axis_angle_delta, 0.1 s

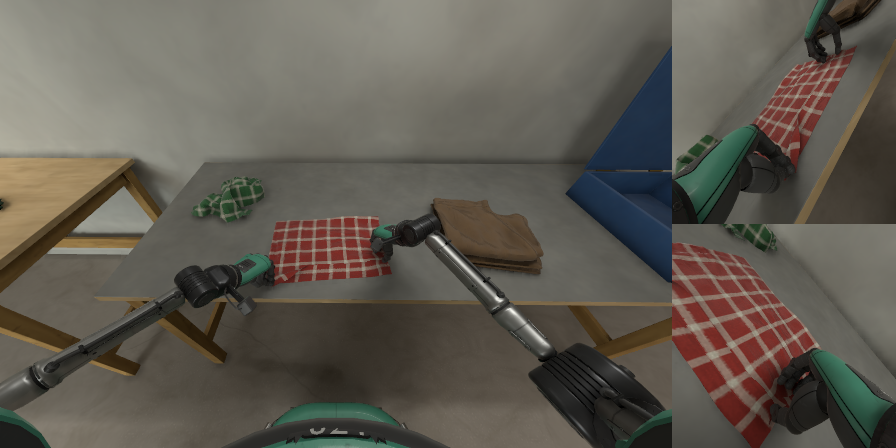R 533 -138 16, -4 -2 -100, 91 40 -5, 29, tips 15 24 124, 21 67 125, 4 68 125, -12 64 122, -27 65 109. L 435 187 16, 15 -8 -98, -86 48 -17, 0, tips 13 -49 121, 21 -46 124, 6 -51 126, -13 -47 122, -28 -49 109. Base. Head 0 42. Camera 106 0 577, 71 0 -71, 0 -100 0

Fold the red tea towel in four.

right position: -0.4 -0.2 -0.3; rotation: -0.26 0.97 -0.04 0.5; gripper: 4.0; thumb: 0.0 -0.3 0.0; index: 0.0 0.7 0.0; middle: 0.0 0.5 0.0; ring: 0.0 0.9 0.0; little: 0.0 1.0 0.0
left position: 0.1 0.0 -0.2; rotation: 0.15 0.98 0.12 0.2; thumb: 0.7 -2.9 -1.8; index: -0.3 1.8 -0.9; middle: 0.0 1.3 -0.6; ring: 0.0 0.0 0.0; little: 0.0 0.0 0.0
base: 0.0 0.0 0.0
head: -0.2 0.0
